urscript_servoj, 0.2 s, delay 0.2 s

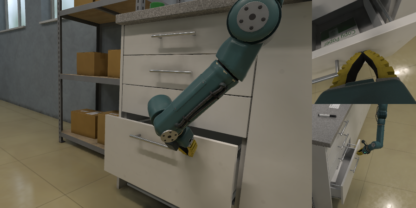R joints -11 -46 44 45 -49 -67 -44, 116 -180 381, -4 -72 -69, -100 7 -2, 0. Torso joints 58. Camera -198 435 640, 60 -78 -14, -79 -62 6
servoj([-0.1962, -0.8078, 0.7669, 0.7827, -0.8617, -1.1693, -0.7674])
rq_move(255)
set_torso([0.058])

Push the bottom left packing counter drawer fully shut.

servoj([0.4228, -0.6671, 0.6493, 0.7568, -1.2402, -0.8328, -0.9736])
